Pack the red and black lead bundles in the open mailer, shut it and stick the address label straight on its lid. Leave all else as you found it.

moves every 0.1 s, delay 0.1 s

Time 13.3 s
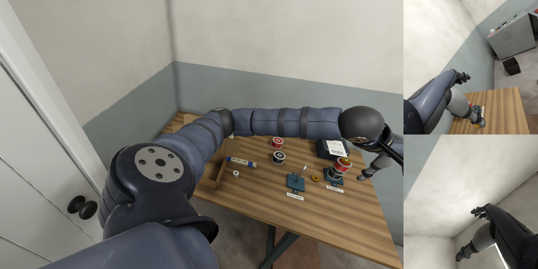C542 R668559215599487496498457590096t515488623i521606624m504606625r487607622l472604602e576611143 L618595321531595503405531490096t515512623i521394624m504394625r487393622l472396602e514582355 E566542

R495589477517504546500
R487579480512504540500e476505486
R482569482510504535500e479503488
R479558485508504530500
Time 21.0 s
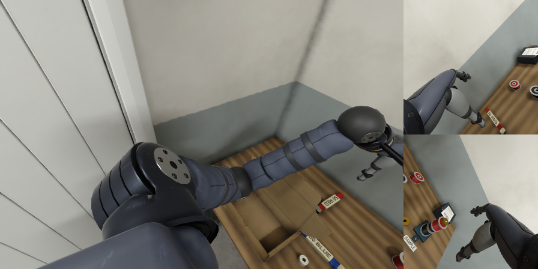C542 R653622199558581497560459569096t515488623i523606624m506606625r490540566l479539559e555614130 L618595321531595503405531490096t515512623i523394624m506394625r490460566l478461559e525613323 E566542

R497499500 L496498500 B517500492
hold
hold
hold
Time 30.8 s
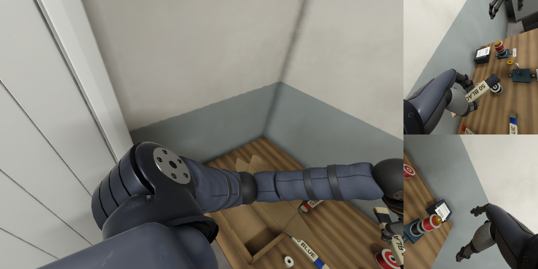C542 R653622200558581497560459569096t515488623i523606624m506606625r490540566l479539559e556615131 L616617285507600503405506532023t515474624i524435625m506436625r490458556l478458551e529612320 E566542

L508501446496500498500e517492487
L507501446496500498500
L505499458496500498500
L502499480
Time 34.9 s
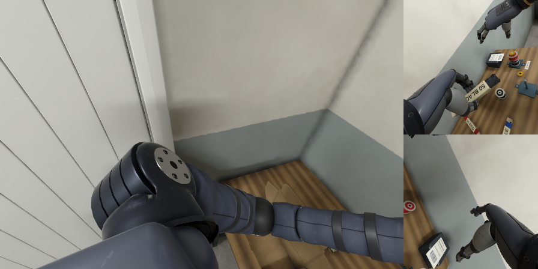C542 R653622200558581498560459569096t515488623i523606624m506606625r490540566l479539559e556615131 L620617256511599496405512530023t515474624i524435625m507436625r490458556l478458551e535616302 E566542

B499500577
B499500575
B500500571
B500500564
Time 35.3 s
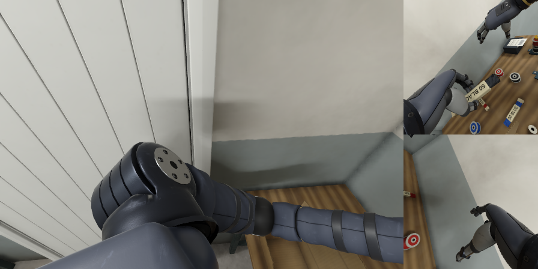C542 R653622200558581497560459569096t515488623i523606624m506606625r490540566l479539559e556615131 L620617256511599496405512530023t515474624i524435625m507436625r490458556l478458551e535616302 E566542

B500500556
B500500547
R499500498 B500500536
L499499498 B500500525
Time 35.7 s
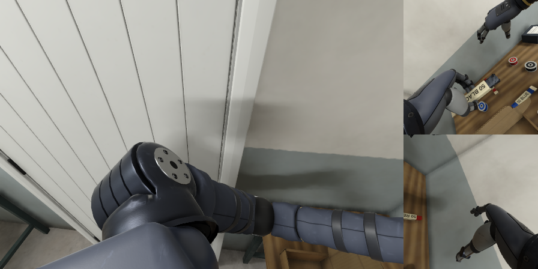C542 R653622200558581497560459569096t515488623i523606624m506606625r490540566l479539559e556615131 L620617256511599496405512530023t515474624i524435625m507436625r490458556l478458551e535616301 E566542

R499499498 B500500513
L500499498 B498500508
R500500498 B495500517
R499500499 B491500536
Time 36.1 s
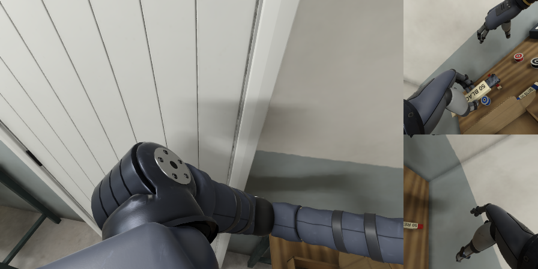C542 R653622200558581497560459569096t515488623i523606624m506606625r490540566l479539559e556615131 L620617256511599496405512530023t515474624i524435625m507436625r490458556l478458551e535616301 E566542

R498499502 L498499502 B488500553
L497499504500500499500 B486499562
B485499566
B485499562
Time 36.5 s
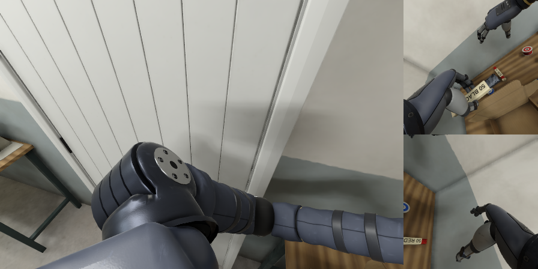C542 R653622200558581498560459569096t515488623i523606624m506606625r490540566l479539559e556615131 L620617256512599496405512530023t515474624i524435625m507436625r490458556l478458551e535616302 E566542

R500500499 B487499553
B491500539
L501499498 B495500521
R501501499 L502500499
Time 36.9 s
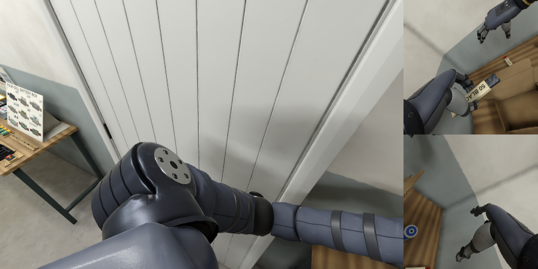C542 R653622200558581497560459569096t515488623i523606624m506606625r490540566l479539559e557615131 L620617256512599496406513530023t515474624i524435625m506436625r490458556l478458551e536616302 E566542

R501501498
L501500498
hold
R499499500
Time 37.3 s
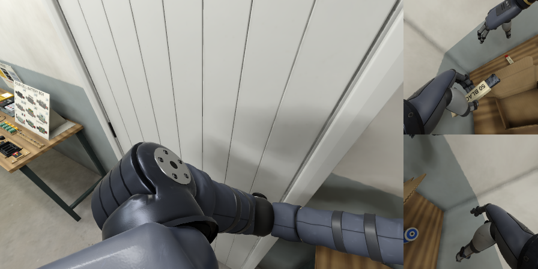C542 R653622200558581497560459569096t515488623i523606624m506606625r490540566l479539559e555615131 L620617256512599496406512530023t515474624i524435625m507436625r490458556l478458551e535616301 E566542

hold
hold
hold
hold
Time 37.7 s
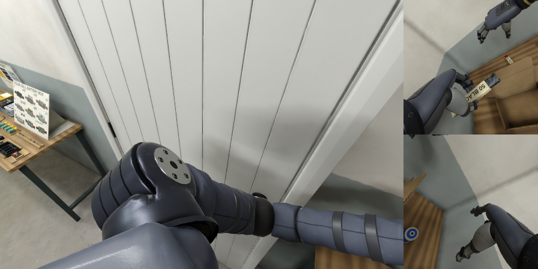C542 R653622199558581497560459569096t515488623i523606624m506606625r490540566l479539559e556615131 L620617256512599496406512530023t515474624i524435625m506436625r490458556l478458551e536616301 E566542

hold
E494501
E476502
E448505
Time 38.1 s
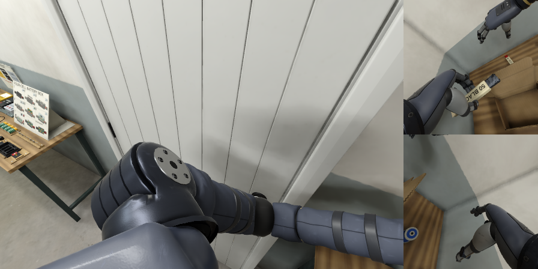C542 R653622200558581498560459569096t515488623i523606624m506606625r490540566l479539559e556615131 L620617256512599496405512530023t515474624i524435625m506436625r490458556l478458551e535616302 E566542

E417507
E389510
E365512
E349514
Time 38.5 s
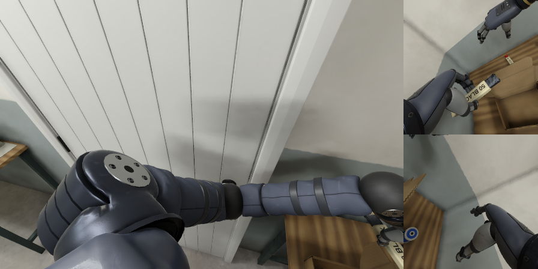C544 R655622247556581515537459584096t515488623i523606624m506606625r490540566l479539559e583614152 L607616291512599500401512501023t515474624i524435625m507436625r490458556l478458551e512615309 E549543

E340514
E341514
E349513
E366512
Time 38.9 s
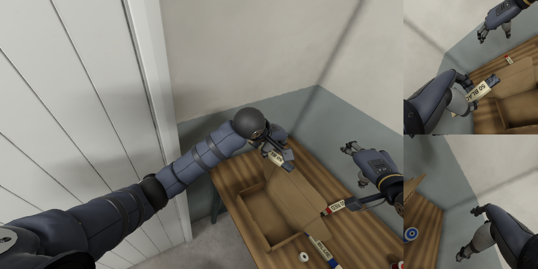C547 R611620340535581547477459588096t515488623i523606624m506606625r490540566l479539559e614613221 L546615345510599508422512439023t515474624i524435625m506436625r490458556l478458551e461614300 E510547

E390510
E420507
E453504
hold
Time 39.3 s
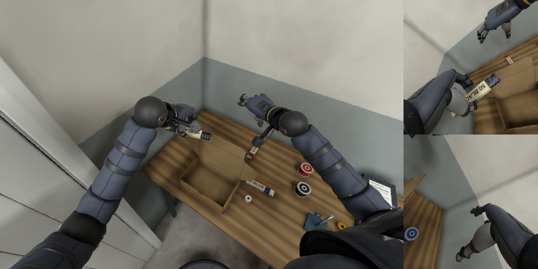C550 R542620381507581558436459565096t515488623i523606624m506606625r490540566l479539559e604612279 L484614353505599511463512408023t515474624i524435625m507436625r490458556l478458551e432613272 E480550

hold
hold
hold
Lt502485496i499509497m499509496
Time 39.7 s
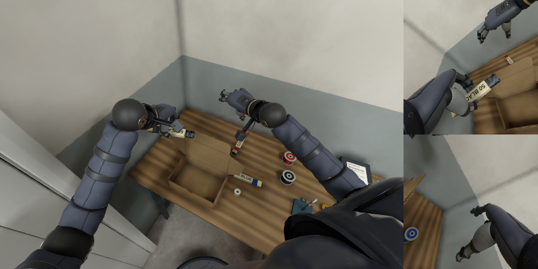C550 R531619384502581558431459560096t515488623i523606624m506606625r490540566l479539559e600612287 L474614351504599512470512405023t515474624i524435625m506436625r490458556l478458551e429613266 E476550

hold
R501502500t500504501i500493501m500496500 L501502499
R505515504497498500500t500512501i500485501m500488500 L505513494498499501500e493500497
R510529508494495499500i501486501m500488500 L509525489496498501500e485499496
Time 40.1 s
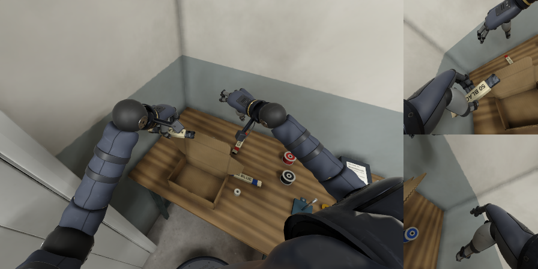C550 R531621384502582558431459560096t515490624i523601625m506604625r490540566l479539559e600612287 L475615351504599512470512405023t515474624i524435625m506437625r490458556l478458551e429613266 E476550

R513536510493494498500t500513500i501489500m500488500 L511531488496498501500e486500495
R513536510493494499500t500512500i500489500m500488500 L512532489496499501500e496505492
R513535510493495499500t500513500i500489500m500488500 L512532490496500501500
R513535509493495498500t500512500i500490500m500488500 L512532490497501501500
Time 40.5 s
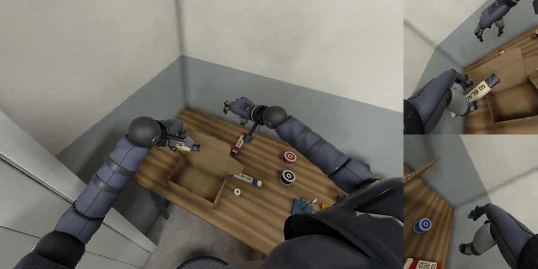C550 R536636388499587549425467558064t515507624i524584626m506587625r490540566l479539559e605606289 L479629346501600505472506404023t515474624i524435625m506437625r490458556l478458551e425614264 E476550

R512536509494495498500t500505500i500495500m500495500 L512532491498502501500
R512536509494496498500t500503500m500495500 L513533493499503501500
R512536509495497497500t500499500i500499500m500499500 L513533495500505500500
R512535510496498496500t500505499i500496499m500497499r500500499l500500499 L513532497501507500500
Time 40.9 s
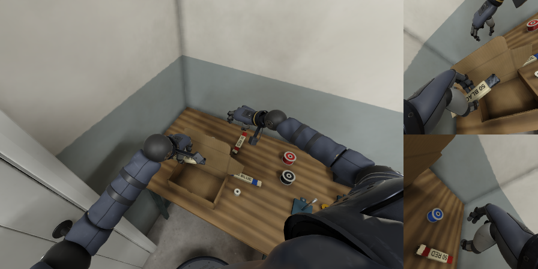C550 R541652392499592540420475555048t515515624i524577626m506579625r490540566l479539559e606601295 L485644342500600503468502405023t515474624i524435625m506437625r490458556l478458551e428618259 E476550

R512536509496499495500t500502500i500499500m501499500r499500500l500499500 L513533498501508500500
R511536509496499495500t500505500i500498500m500497500 L513533499502509500500
R511536509496499494500t500500501i500502500m500500501r500500501 L514533500503510500500
R511536509497499494500l501500500 L514532501503511500500
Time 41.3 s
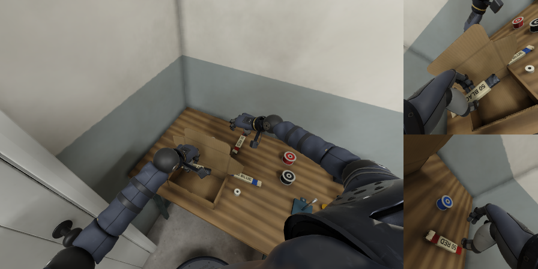C550 R547668396505594535418484555042t515518624i524575625m506576625r490540566l478539559e601602300 L491658342500600505456504410023t515474624i524435625m506437625r490458556l478458551e430621256 E476550

R511536509498500493500m500501500 L513532501503512499500
R510533508498501493500t500499500 L512530501503511499500
R506520505 L507519501
R502507501500500498500 L502505501501502500500i499508498m500507497
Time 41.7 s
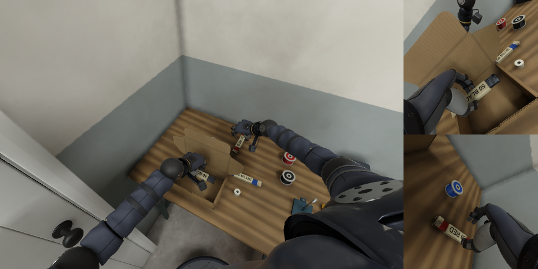C550 R552683400514594531417494555045t515517625i524577625m506577625r490540566l479539559e592607305 L497672342502600508443508419023t515474624i524435625m506437625r490458556l478458551e432621256 E476550

hold
hold
L500499499
hold
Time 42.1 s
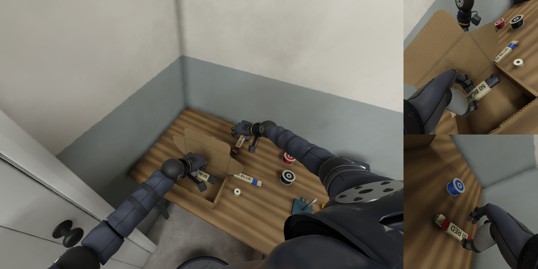C550 R552684400515594531417495555045t515517625i524577625m506577625r490540566l479539559e590607306 L497672343502600509442508419023t515474624i524435625m506437625r490458556l478458551e432621256 E476550

R500505501 L500508500
R501514503 L500523500
R502519504 L500533500
R502519504 L500534500e504498505
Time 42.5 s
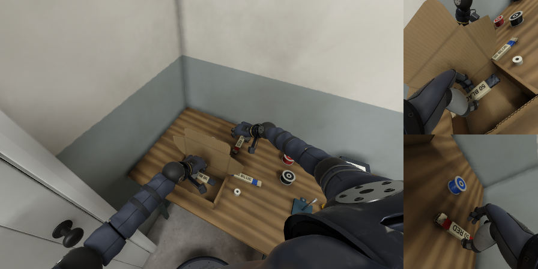C550 R552688401515594531417495555045t515517625i524577625m506577625r490540566l479539559e588608306 L497679343502600509442508419023t515474624i524435625m506437625r490458556l478458551e434622256 E476550

R502517504 L500531500e500494510
R502515503 L500528500e501494510
R501512502 L500522500e503495508
R501509501 L500515500e503496506
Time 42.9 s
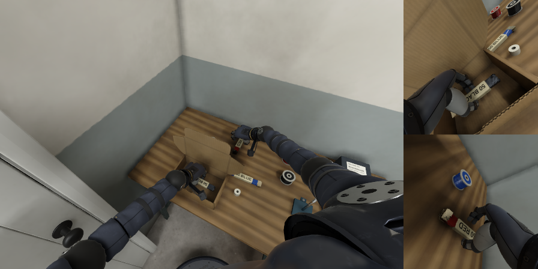C550 R553695402515594531417495555045t515517625i524577625m506577625r490540566l479539559e581611308 L497692343502600509442508419023t515474624i524435625m506437625r490458556l478458551e435620259 E476550

R501506500 L500508500e501497504
L500503499e500499501
hold
hold
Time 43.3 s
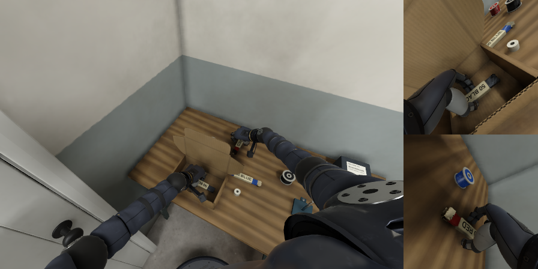C550 R553697402515594531417495555045t515517625i524577625m506577625r490540566l479539559e577612309 L497695343502600509442508419023t515474624i524435625m506437625r490458556l478458551e436619261 E476550

hold
Rt500506500i500496500m500495500 Lt500492499i499504499m500504499
Lt499500500i500501500m500501500
Rt500506500i500496500m500495500 Lt500501500i500498500m500498500
Rt500505500i500496500m500495500 Lt500502500i500497500m500497500
Rt500505500i500496500m500495500 Lt501503500i500496500m500496500
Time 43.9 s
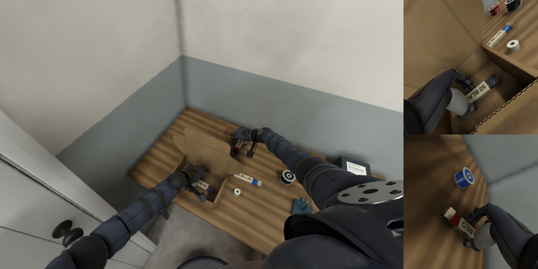C550 R553697402515594531417495555036t515522625i524573625m506572625r490540566l479539559e577612309 L497695343502600509442508419026t515476624i524434625m506436625r490458556l478458551e436619261 E476550

Rt500505500i500496500m500495500 Lt500505500i500495500m500493500r500501502l500501501
Rt500505500i500496500m500495500 Lt500503500i500495500m500493500r500503503l501503503
Rt500501500i500496501m500499500 Lt500501500r500502506l500501504
Ri500496500 Lr500501504l500501503
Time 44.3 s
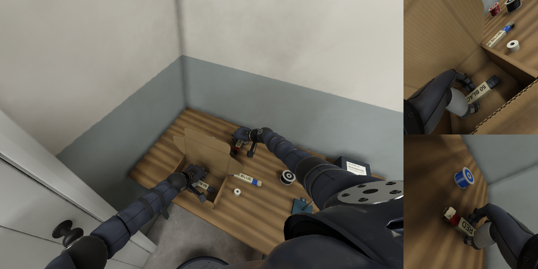C550 R553697402515594531417495555026t515526625i524568625m506568626r490540566l479539559e577612309 L497695343502600509442508419037t515480624i523429625m506429625r490459557l478459552e436619261 E476550

Ri500495500m500500499 Lr500500503l500501506
Rt500506498i500498499m500497499 Lr500500502
Rt501514497i499496499m500494498r500501498l500501498 Lr500500502
Rt501520495i499493498m500491498r500500497l500500497 Lr500500502
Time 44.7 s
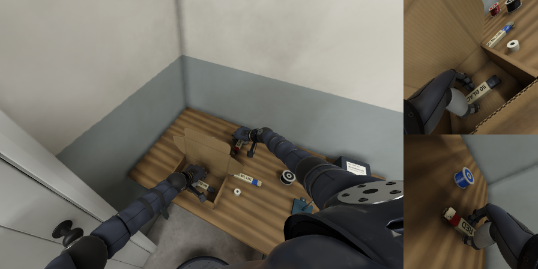C550 R553697402515594531417495555026t515526625i524565626m506567625r490540566l479539559e577612309 L497695343502600509442508419038t515480624i523427625m506427625r490460562l478461558e436619261 E476550

Rt502520495i499491498m500491497r500500497 Lr500500502
R500496500i499491497r500500497l501500497 L500495500r500500502
R500491500m500490496r500500497 L500486500r500500502e489495504
R500481501t501518494r500500497l501501498 L499476500e482492505
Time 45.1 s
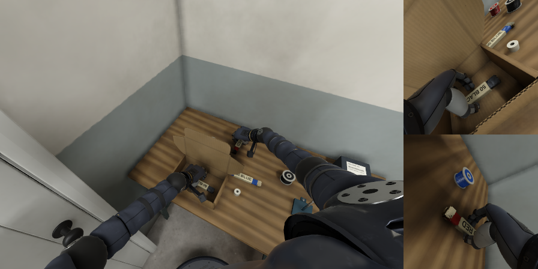C550 R553697402515594531417495555023t516528625i524566626m506567626r490540563l479539556e578612309 L497694343502600509442508419038t515480624i523427625m506427625r490460565l478461559e436619261 E476550

R500470500r500500497l500500498 L499466500e481493503
R500471499 L500469499e486495502
R499485498r500501497l500500498 L500484499
hold
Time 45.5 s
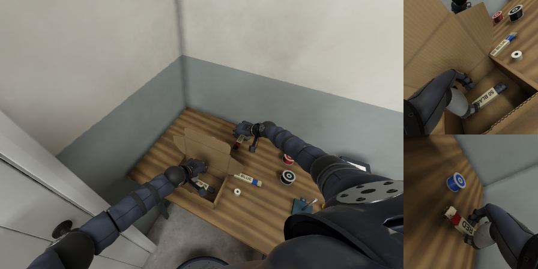C550 R554686403515594531417495555023t516528624i524565625m507566625r490540559l479540554e587608308 L497682343502600509442509419038t515480624i523427625m506427625r490460566l478461559e429616262 E476550

hold
R500500501r499501499l500501499
hold
hold
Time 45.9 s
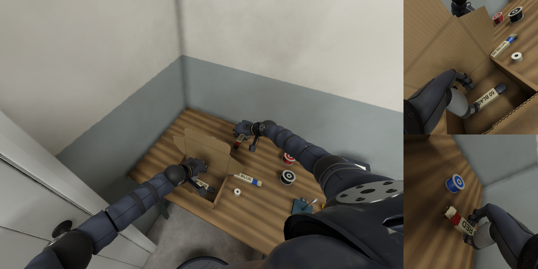C550 R553686402515594531417495555023t516528624i524565625m507566625r490541557l479540552e588608307 L497681343502600509442508419038t515480624i523427625m506427625r490460566l478461559e428616262 E476550

Rt501518495r500501499l500501499
hold
Le505505494
Le510511488
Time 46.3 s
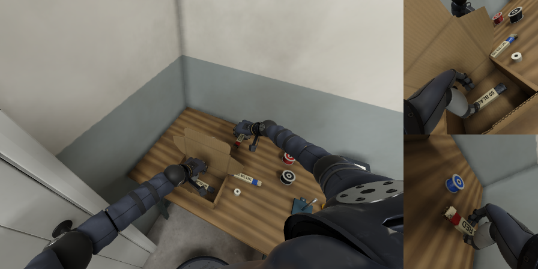C550 R553686403515594531417495555023t516528625i524565625m507566625r490542556l478541551e588608308 L497681343502600509442508419038t515480624i523427625m506427625r490460566l478461559e428616263 E476550

Le513513486
R500499499 Le514512486
Le511509490
L500500500
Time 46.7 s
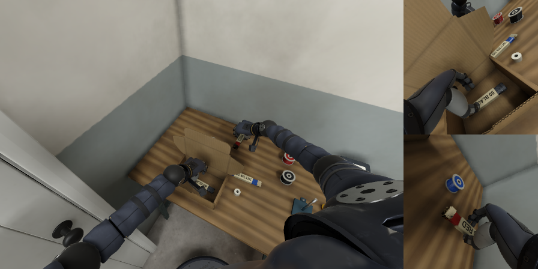C550 R553686403515594531417495555023t516528625i524565625m507566625r490542556l478542551e587608307 L497681343502600509442508419038t515480624i523427625m506427625r490460566l478461559e433621257 E476550

hold
hold
hold
R513493482502503502500 L496483494501499499500t500503500i500497500m500497500
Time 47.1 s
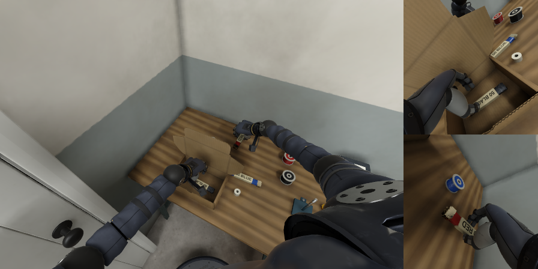C550 R553686402515594531417495555023t516528625i524565625m507566625r490542556l478542551e588608307 L497681343502600509442508419038t515480624i523427625m506427625r490460566l478461559e435622256 E476550

R526488463504506504500 L491467490501498498500
R531484454505507504500 L487460491501497498500
R528483454504507504500 L484460496501496497500
R524485455503507504500e532492451 L480463504501495497500
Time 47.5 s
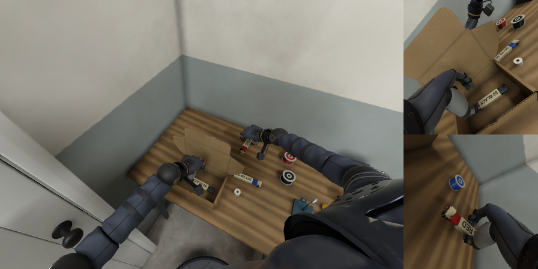C550 R562682390514593534421489561023t516528625i524565625m507566625r490542556l478542551e603604295 L494670340504599510444511418043t515482624i523424625m506424625r490460566l478461559e429623253 E476550

R520487455502507503500 L477467509500495496500
R516488453501508501500 L476468512500495496500
R511489450500509499500 L475468512501495496500
R506490447498510496500 L477468514502495496500
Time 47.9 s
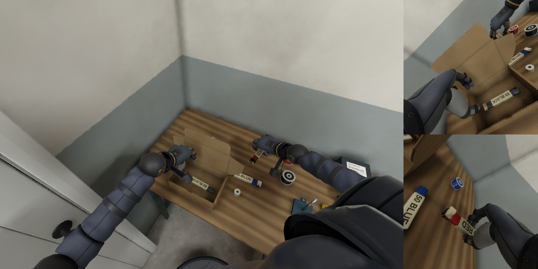C550 R571676370513592537429483568023t516528625i524565625m507566625r490542556l478542551e614602271 L484655343508599512452514414044t515483624i523424625m506424625r490460566l478461559e422620252 E476550

R499491447496510494500 L477471519502495496500
R491493449494510493500 L479476526501494496500
R485496451493510492500 L481483532501494496500
R479498452492510491500 L486490537501495496500
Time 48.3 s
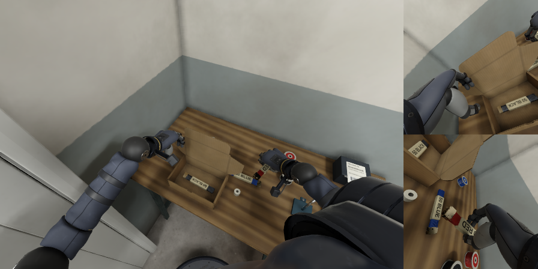C550 R572671348525592530439492578023t516528625i524565625m507566625r490542556l478542551e607610245 L475642352513598515460519410044t515483624i523424625m506424625r490460566l478461559e417616257 E476550

R474499453491511490500 L489495539501495497500
R469499456491512491500 L492500540501495497500
R463498460492512492500e458516481 L494503538502496497500
R455499469494514495500e468515497 L497503523
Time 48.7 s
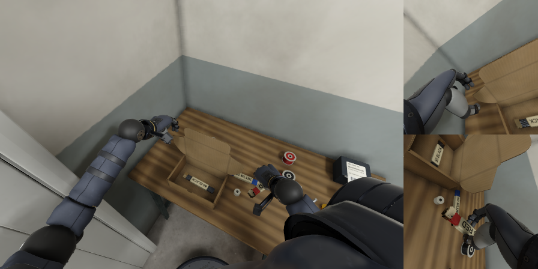C550 R563670327541590513453509588023t516528625i524565625m507566625r490542556l478542551e588618228 L470640369518597517468522408044t515483624i523424625m506424625r490460566l478461559e421610266 E476550

R450500480498516498500e471518511 L499502508501499500500
R447500493501517500500e471522523
R446500504503517503500e471522533 L500500499
R447500514506516505500e472520540
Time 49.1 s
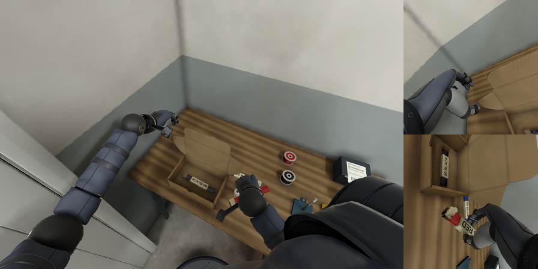C550 R543669317547588500475513596023t516528625i524565625m507566625r490542556l478542551e575626230 L469640375518597519470524408044t515483624i523424625m506424625r490460566l478461559e424608270 E476550

R450500519507516505500e473517544
R452501521507516506500e472514547
R452501523507516506500e468511546
R454502526506516504500e456507539
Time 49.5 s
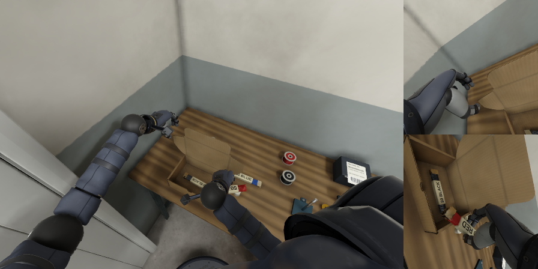C550 R521670324540592498499503600023t516528625i524565625m507566625r490542556l478542551e564633249 L469641375518597519470524408044t515483624i523424625m506424625r490460566l478461559e424608270 E476550

R456503529505517503500e446503531
R457505532503518502500e446497537
R462505533502517501500e456492546
R478502522501510501500e476493532
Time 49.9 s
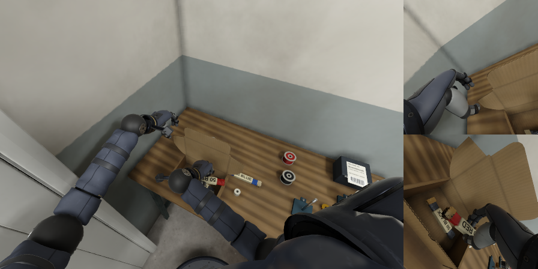C550 R502672337535594495525496597023t516528625i524565625m507566625r490542556l478542551e542635265 L469641375518596519470524408044t515483624i523424625m506424625r490460566l478461559e424608270 E476550

Re494497511
R501500499
hold
hold
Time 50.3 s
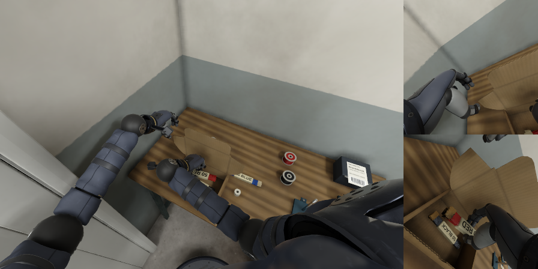C550 R496672342534594493534495594023t516528625i524565625m507566625r490542556l478542551e536633273 L469641375518597519470524408044t515483624i523424625m506424625r490460566l478461559e424608269 E476550

hold
Rt502518495i499492498m499490496r500501499 L499501502
L499501501
hold
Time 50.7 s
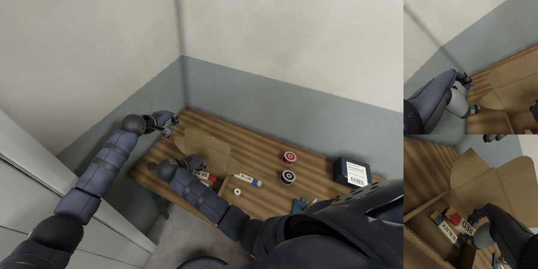C550 R496673342534594493533495594023t516528625i524565625m507566625r490542556l478542551e536633273 L469641375518597519470524408044t515483624i523424625m506424625r490460566l478461559e424608270 E476550

hold
hold
hold
R500517500e506500507
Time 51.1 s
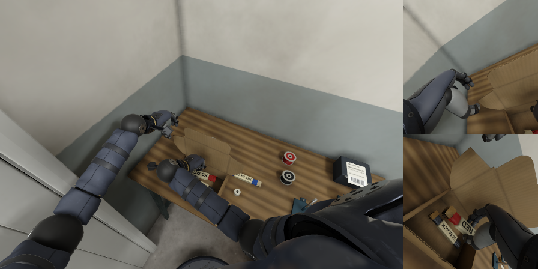C550 R496673342534594493533495594023t516528625i524565625m506566625r490543556l478542551e536633274 L469641375518596519470524408044t515483624i523424625m506424625r490460566l478461559e424608270 E476550

R500534500e507500509
R501538500e502500504
R500532500
R499523500
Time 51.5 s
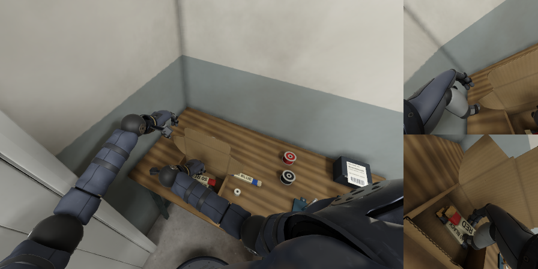C550 R496684342534594493533495594023t517528625i524565625m506566625r490543556l478542551e538632276 L469641375518597519470524408044t515483624i523424625m506424625r490460566l478461559e424608270 E476550

R499515500
R500507499
hold
hold
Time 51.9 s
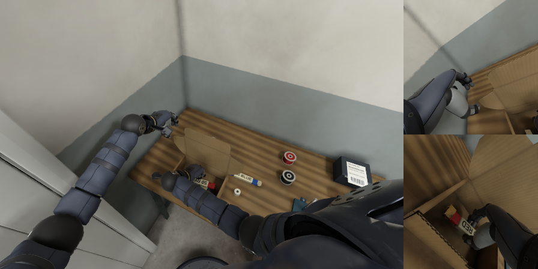C550 R496691342534594493533495594023t517528625i524565625m506566625r490543556l478542551e537632276 L469641375518596519470524408044t515483624i523424625m506424625r490460566l478461559e424608270 E476550

hold
R500500500t500509498i499496499m500495498
Rt501500500i500499500m500499500
Rt500499500i500502500m500502500
Rt500498500i500503500m500503500
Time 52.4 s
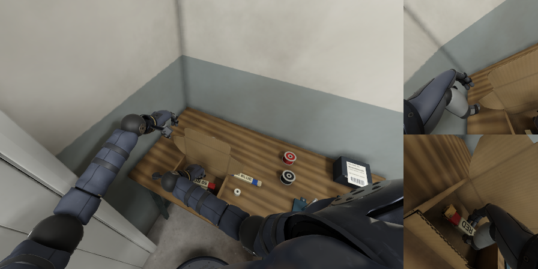C550 R496692342534594493533495594024t517527625i524566625m507566625r490543556l478542551e537632276 L469641375518596519470524408044t515483624i523424625m506424625r490460566l478461559e424608270 E476550

Rt500497500i500504500m500504500
Rt499492500i500507500m500507500r500499502l500499501
Ri500507500m500507500r500497503l501498505
Rr500498506l500499504
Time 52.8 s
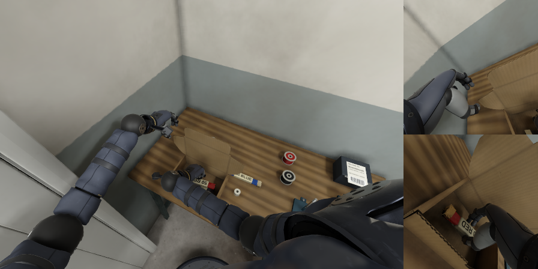C550 R496691342534594493533495594033t517523625i524571625m507571625r490543556l478541551e537632276 L469641375518596519470524408044t515483624i523424625m506424625r490460566l478461559e424608270 E476550

Rr500499504l501498504
Rt499499499l500499504
Rr500500502l501499504
Rr500500502l500501503
